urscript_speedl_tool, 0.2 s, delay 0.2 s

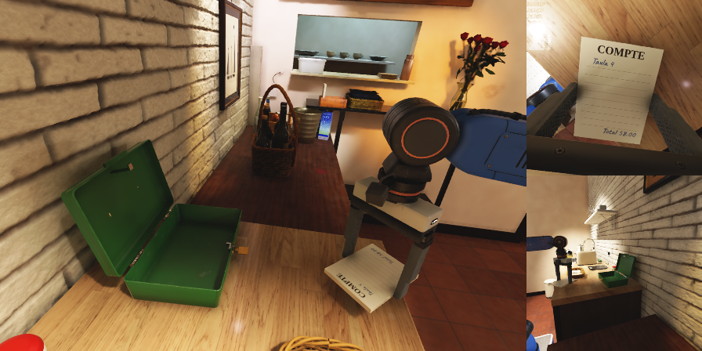R 232 372 387, 0 100 0, -56 0 83, 104. Camera 424, 3 43 90, 100 -6 0

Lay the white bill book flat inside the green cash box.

speedl(in_tool([0.142, 0.176, -0.032, -0.02, 0.02, -0.59]), a=5)
rq_move(57)
